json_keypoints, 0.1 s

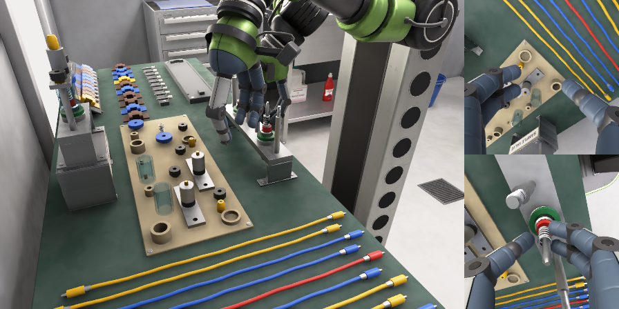R 279 72 133, 0 0 -100, -96 27 0, 15, tips 0 -16 145, 12 16 147, -12 16 146. L 437 291 243, 0 0 -100, 78 63 0, 44, tips 0 31 146, 12 -31 147, -12 -30 147. Base. Camera 605 718 478, -30 -79 -53, -93 36 -2
{"right": {"points": [279.1, 72.5, 252.9, 295.6, 67.2, 132.9, 261.7, 76.8, 133.0], "thumb": [0.0, -16.4, 145.2], "index": [11.5, 15.8, 146.6], "middle": [-11.5, 16.1, 146.5]}, "left": {"points": [436.7, 290.9, 363.4, 461.9, 310.8, 243.4, 411.9, 270.3, 243.5], "thumb": [0.0, 31.1, 145.7], "index": [11.5, -30.5, 147.2], "middle": [-11.5, -30.2, 146.8]}, "base": [0.0, 0.0, 0.000]}

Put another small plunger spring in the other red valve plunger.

{"right": {"points": [279.1, 72.3, 287.6, 297.6, 66.3, 167.6, 259.6, 77.1, 167.6], "thumb": [0.0, -18.4, 145.2], "index": [11.5, 18.1, 146.5], "middle": [-11.5, 18.0, 146.4]}, "left": {"points": [436.6, 290.9, 363.5, 461.7, 310.8, 243.5, 411.9, 270.4, 243.5], "thumb": [0.0, 31.5, 145.9], "index": [11.5, -30.6, 147.1], "middle": [-11.5, -29.6, 146.7]}, "base": [-0.1, -0.1, 0.000]}
